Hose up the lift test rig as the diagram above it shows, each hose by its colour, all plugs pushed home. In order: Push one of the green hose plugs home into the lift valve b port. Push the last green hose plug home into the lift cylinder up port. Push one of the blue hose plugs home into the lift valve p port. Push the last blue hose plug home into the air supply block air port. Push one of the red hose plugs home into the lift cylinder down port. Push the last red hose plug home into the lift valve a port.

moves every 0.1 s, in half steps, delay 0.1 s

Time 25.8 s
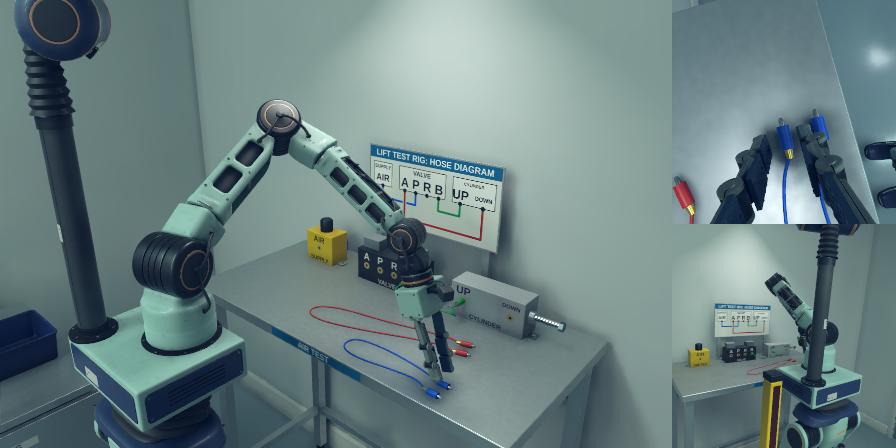C520 R550672498524594476430500428029e468555546

R500524500500500500470
R499514501
hold
R500502500
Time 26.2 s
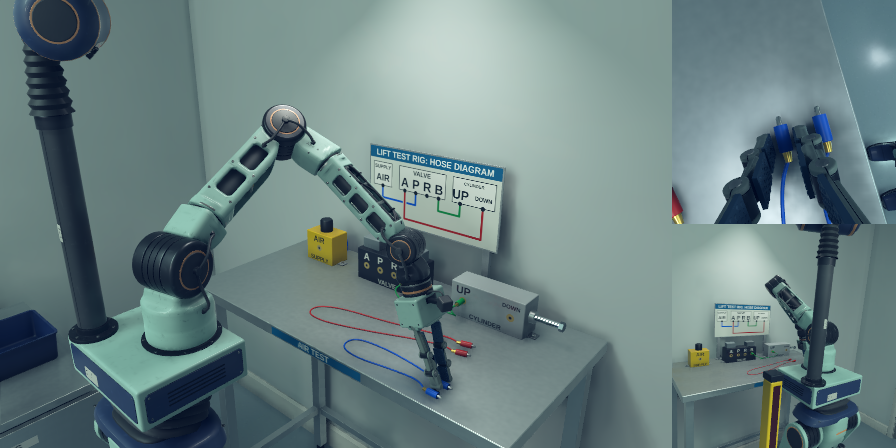C520 R550676498525594476430500428016e470558547

R500500500
hold
hold
hold
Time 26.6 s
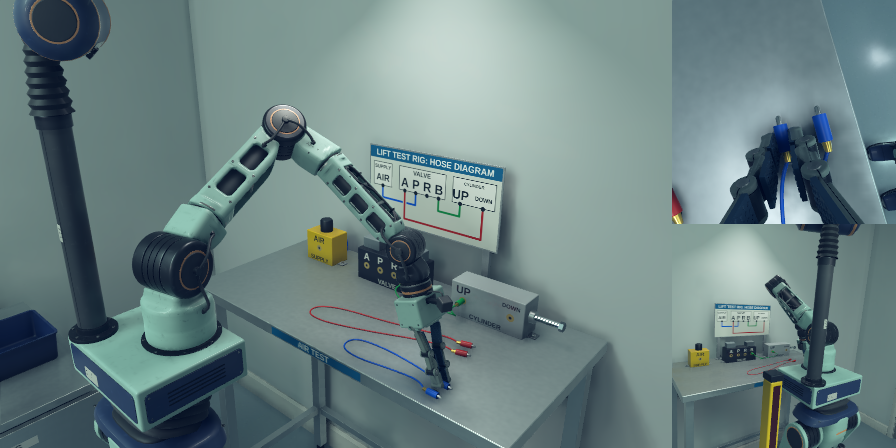C520 R550676498525594476430500428012e470558547

hold
R497470511500494500500
R489440526500486500500
R478426553500472500500e434446499
R469434578499458501500e422442496
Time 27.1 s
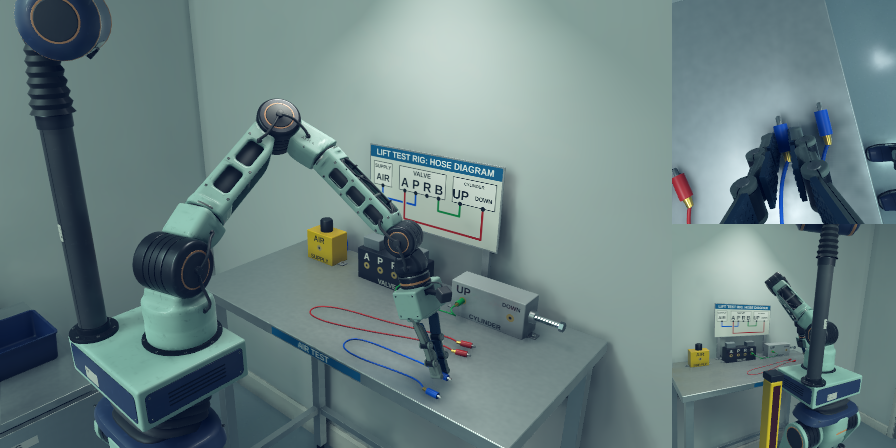C520 R549670501526594477434500425012e466553546

R458458599499450501500e422448493
R453484609500450500500
R452500613500450500500
R452502613500450500500
